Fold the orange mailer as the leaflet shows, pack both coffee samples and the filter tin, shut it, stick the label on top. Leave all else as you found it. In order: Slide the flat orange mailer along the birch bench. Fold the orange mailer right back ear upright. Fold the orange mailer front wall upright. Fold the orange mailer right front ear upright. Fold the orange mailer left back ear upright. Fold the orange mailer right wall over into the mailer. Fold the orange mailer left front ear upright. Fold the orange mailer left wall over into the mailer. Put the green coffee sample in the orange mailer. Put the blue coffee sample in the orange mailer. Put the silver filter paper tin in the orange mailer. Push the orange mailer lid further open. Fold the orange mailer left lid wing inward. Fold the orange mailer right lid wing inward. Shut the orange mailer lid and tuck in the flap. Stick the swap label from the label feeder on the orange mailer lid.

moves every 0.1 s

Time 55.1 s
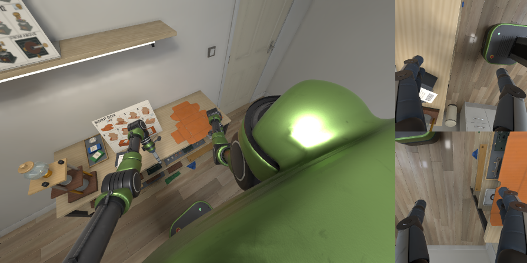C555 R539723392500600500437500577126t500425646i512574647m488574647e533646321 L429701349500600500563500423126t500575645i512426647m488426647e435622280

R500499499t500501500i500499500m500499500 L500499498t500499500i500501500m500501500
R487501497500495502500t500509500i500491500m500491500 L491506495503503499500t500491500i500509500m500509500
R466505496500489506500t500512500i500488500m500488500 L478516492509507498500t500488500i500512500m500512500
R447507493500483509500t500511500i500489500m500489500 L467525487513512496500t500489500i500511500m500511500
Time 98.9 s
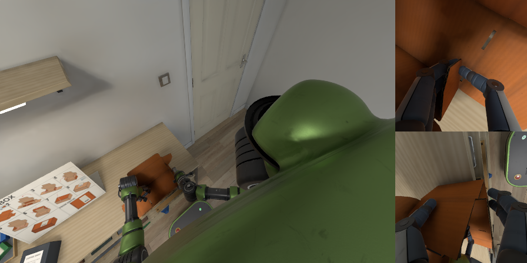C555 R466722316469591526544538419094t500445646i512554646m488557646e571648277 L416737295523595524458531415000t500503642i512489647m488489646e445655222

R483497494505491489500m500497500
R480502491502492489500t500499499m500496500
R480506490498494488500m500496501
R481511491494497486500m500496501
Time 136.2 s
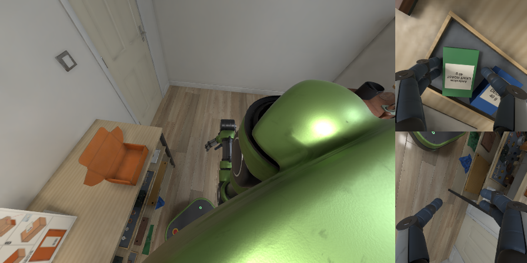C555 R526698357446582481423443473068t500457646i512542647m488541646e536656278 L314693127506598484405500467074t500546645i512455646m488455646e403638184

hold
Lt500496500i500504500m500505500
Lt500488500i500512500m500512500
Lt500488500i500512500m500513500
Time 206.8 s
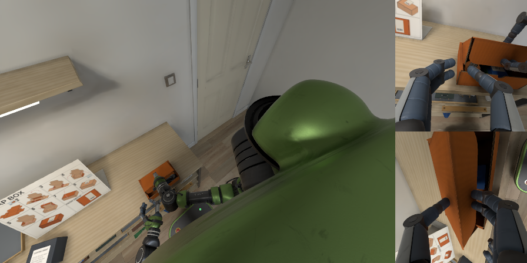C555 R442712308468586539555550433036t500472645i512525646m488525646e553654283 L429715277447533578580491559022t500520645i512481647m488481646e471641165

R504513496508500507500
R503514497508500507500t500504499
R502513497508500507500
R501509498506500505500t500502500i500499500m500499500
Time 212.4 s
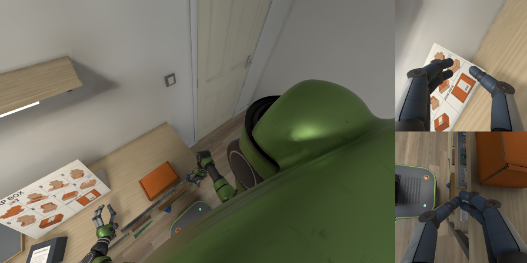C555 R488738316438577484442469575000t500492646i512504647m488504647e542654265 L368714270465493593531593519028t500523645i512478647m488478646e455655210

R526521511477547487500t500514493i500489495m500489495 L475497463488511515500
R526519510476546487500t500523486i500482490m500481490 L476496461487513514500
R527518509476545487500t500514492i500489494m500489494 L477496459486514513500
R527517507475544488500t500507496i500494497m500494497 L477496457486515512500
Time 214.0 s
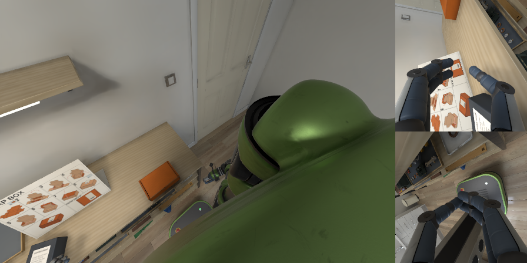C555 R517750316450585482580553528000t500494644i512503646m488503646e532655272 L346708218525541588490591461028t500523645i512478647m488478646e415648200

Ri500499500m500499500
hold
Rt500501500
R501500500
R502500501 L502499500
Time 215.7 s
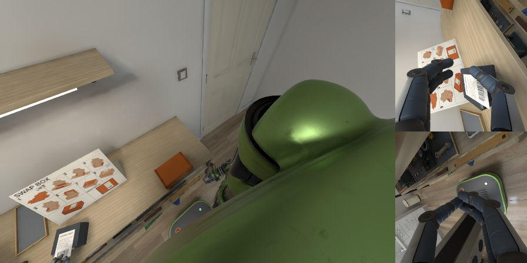C555 R517750317450585482580553528000t500494644i512503646m488503646e535655275 L347709218524540588490591461028t500523645i512478647m488478646e418648202

B500553497
B500548498
B501540498
B501530499
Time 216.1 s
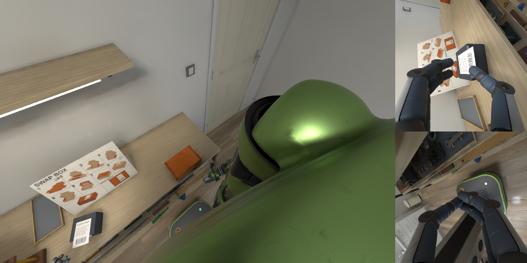C555 R518750317450585483580553528000t500494644i512503646m488503646e535655275 L347709219525540588490591461028t500523645i512478647m488478646e417648202

B500519499
B500508500
hold
hold
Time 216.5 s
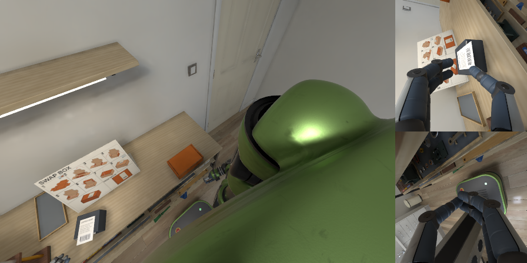C555 R518750317450585482580553528000t500494644i512503646m488503646e533655273 L347708219525541588489591461028t500523645i512478647m488478646e416648201

hold
hold
hold
hold
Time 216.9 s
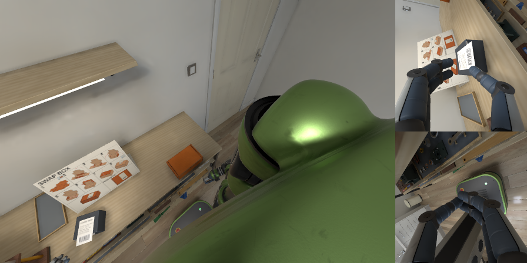C555 R517750317450585482580553528000t500494644i512503646m488503646e532655273 L346708218524541588490591461028t500523645i512478647m488478646e415648200

hold
hold
hold
L504506506
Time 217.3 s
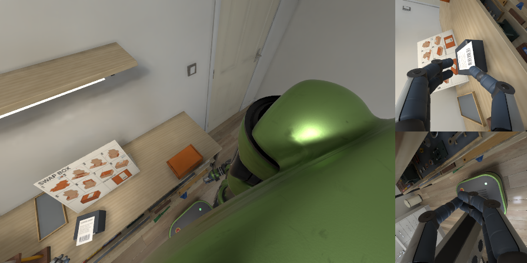C555 R517750317450585482580553528000t500494644i512503646m488503646e532655272 L346708218524541588489591461028t500523645i512478647m488478646e415648200

L505514512500501500500
L506520516
L506521518
L506521518500501501500
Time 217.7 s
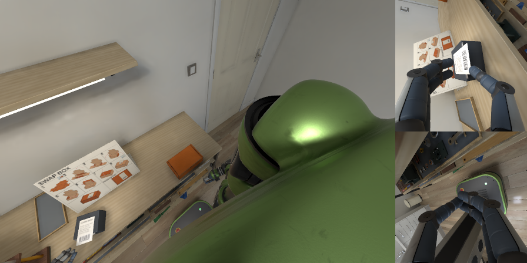C555 R517750317450585482580553528000t500494644i512503646m488503646e532655273 L348715224526540588489591461028t500523645i512478647m488478646e415648202

L507520518
L507516517
L507512517
L506507516
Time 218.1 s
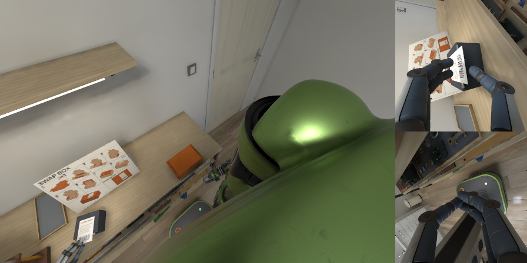C555 R517750317450585482580553528000t500494644i512503646m488503646e532655272 L350721230526541588488591461028t500523645i512478647m488478646e416648204

L505504513
L504502509
hold
hold
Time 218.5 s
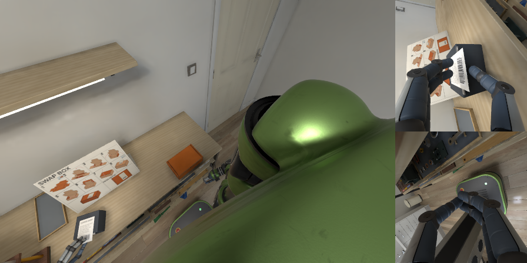C555 R517750317450585482580553528000t500494644i512503646m488503646e532655272 L351722233526541588488591461028t500523645i512478647m488478646e417649205

L501499500
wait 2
Lt500495500i500505500m500504500
hold
Lt500495500i500505500m500504500
Lt500495500i500506500m500504500
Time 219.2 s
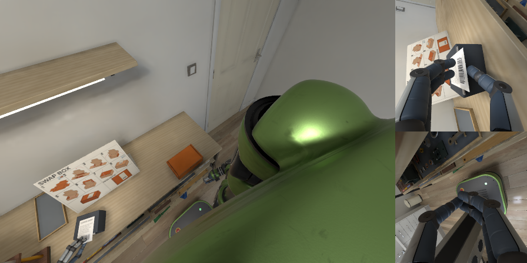C555 R517750317450585482580553528000t500494644i512503646m488503646e532655272 L351722233526541588488591461019t500518645i512482647m488482646e417649205

Lt500495500i500506500m500504500
Lt500495500i500506500m500504500
Lt500495500i500506500m500504500
Lt500495500i500506500m500504500
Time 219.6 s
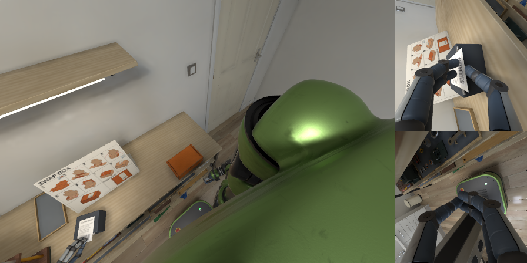C555 R517750317450585482580553528000t500494644i512503646m488503646e532655272 L351722233526541588488591461008t500512645i512489647m488486646e417649205

Lt500495500i500506500m500505500
Lt500495500i500505499m500505500
Lt500495500i500501499m500505500
Lt500498499m500505500
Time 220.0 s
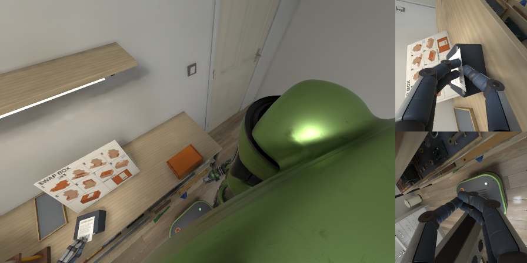C555 R517750317450585482580553528000t500494644i512503646m488503646e532655273 L351722233526541588488591461000t500509646i512491648m488491647e417649205

Lt500498499i500503499m500501500
Lt500494497i500508497m500502498
Lt500490495i500510496m500504497
Lt500488495i500511496m500506497
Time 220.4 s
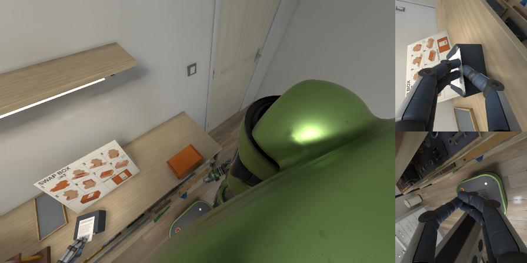C555 R517750317450585482580553528000t500494644i512503646m488503646e532655272 L351722233526541588488591461000t500508645i512492647m488493646e417649205

L501499500
L501497500i500511495
L501495501
L501493502
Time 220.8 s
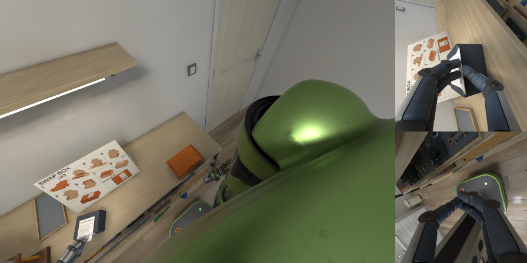C555 R517750317450585482580553528000t500494644i512503646m488503646e532655272 L351722234526541588489591461000t500507645i512492647m488494645e417649205

L500490504
L499486506
L499480509
L499474510
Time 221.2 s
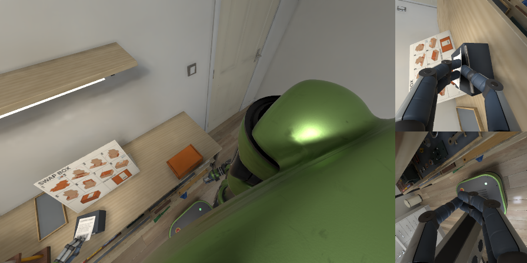C555 R517750317450585482580553528000t500494644i512503646m488503646e532655273 L351717235526541588488591461000t500506645i512493646m488493646e419650206

L498469511i500509497m500508497
L497466512
L497465512
L498465512
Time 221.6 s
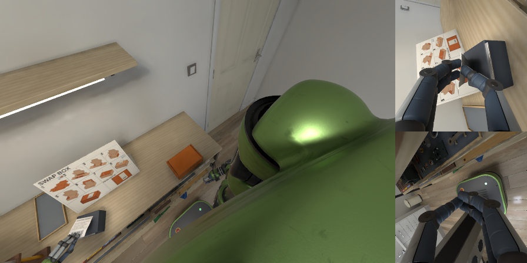C555 R517750317450585482580553528000t500494644i512503646m488503646e532655272 L349706240526541587488591461000t500506645i512493647m488493646e422651207

L498467511
L498470510
L498478508
hold
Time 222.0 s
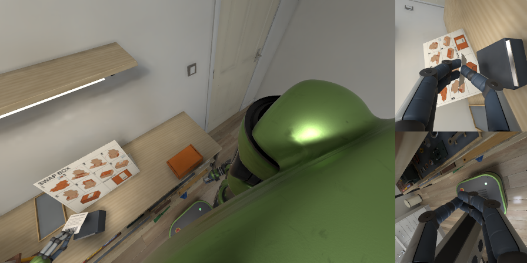C555 R517750316450585482580553528000t500494644i512503646m488503646e532655272 L348695243526541587488591461000t500506645i512494647m488493646e422651208

L501495501
L501498499
hold
hold
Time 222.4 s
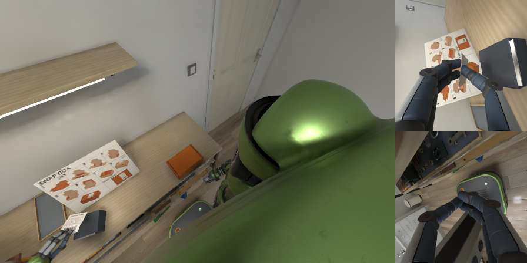C555 R517750317450585482580553528000t500494644i512503646m488503646e532655272 L348694244526541588488591461000t500506645i512494647m488493646e422651209

hold
R496491513497504499500 L516506523497500496500
R490482525494507498500 L531513547493499492500
R485473532492508498500 L543518565490499490500
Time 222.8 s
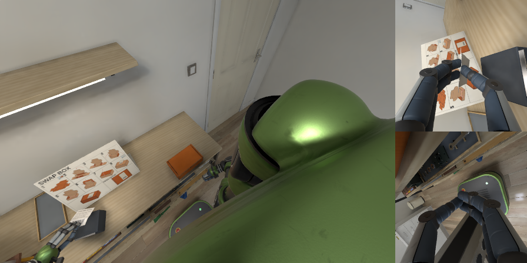C555 R515746322451585481582553522000t500494644i512503646m488503646e533655273 L355697254528543586494590456000t500506645i512494647m488493646e425652211

R482469529491507499500 L547517568489498491500
R479465520490504501500 L550517567489497493500
R477464511489502502500 L552516565489497495500
R476464502489500502500 L554514562489496497500
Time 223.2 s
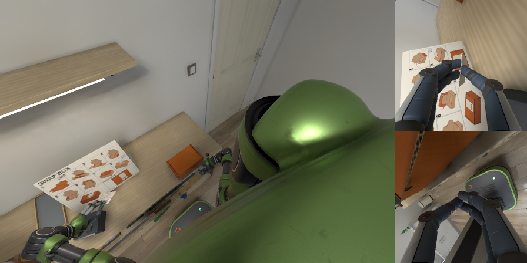C555 R507734328450582473583554511000t500494644i512503646m488503646e534655272 L372704278529553579503583444000t500506645i512494647m488493646e436654215

R475465497488499501500 L555512560490496499500
R475467494489498501500 L556511559492495502500
R476468494490497502500 L557509557494495503500
R478470496494496503500 L559507554495494504500
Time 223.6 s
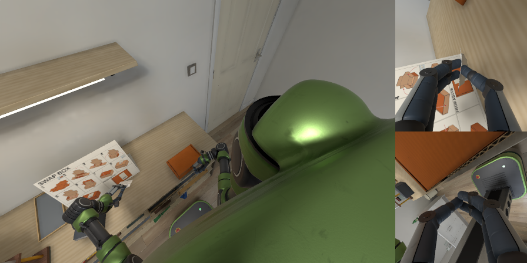C555 R498722327450577461582556506000t500494644i512503646m488503646e535655271 L392708299523562575505576435000t500506645i512494647m488493646e445655215

R480471499498496504500 L560505551497494505500
R481473507504496505500 L561502549499493506500
R481476516508496506500 L562500546502492506500
R480478526512497506500 L563497543504492506500
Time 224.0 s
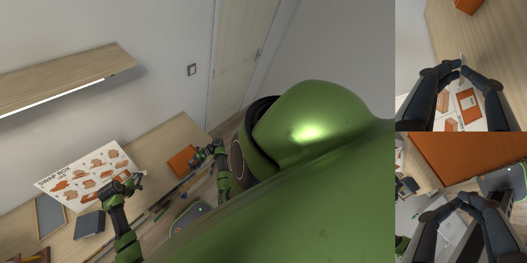C555 R490713330448577462579560513000t500494644i512503646m488503646e536655271 L413709316511565575505575435000t500506645i512494647m488493646e450656212

R481479532513498505500 L564496540506492505500
R483480536513499504500 L565493537508491504500
R485480539512500502500 L566491535511491503500
R487479541510502500500 L567488531513491501500
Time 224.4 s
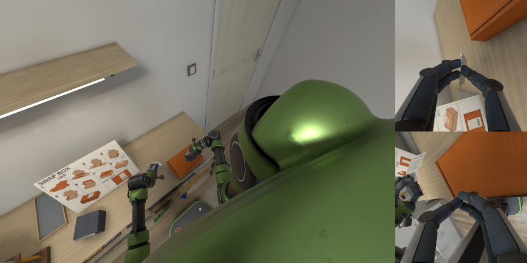C555 R484705344446580473576560524000t500494644i512503646m488503646e536656277 L436707330499557582508582443000t500506645i512494647m488493646e451656209

R489478541508504499500 L567486528514491500500
R491478541506506498500 L568483524515490497500
R493477541505507497500 L568481521516491495500
R494477541504507496500 L567480518517492492500
